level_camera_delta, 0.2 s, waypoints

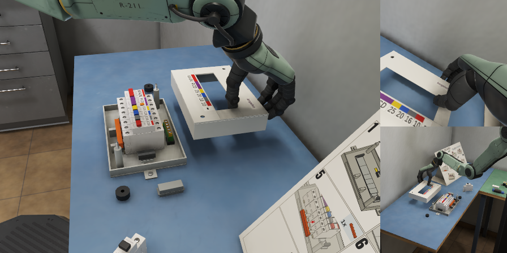R 134 347 533, -10 99 14, 96 5 29, 46, tips 21 22 149, 27 87 150, 5 86 150, -16 86 145. Base. Camera 451, 2 61 79, 100 -3 0

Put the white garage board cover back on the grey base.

R474471493501500501485t502550482i499471491m501484495r501493498
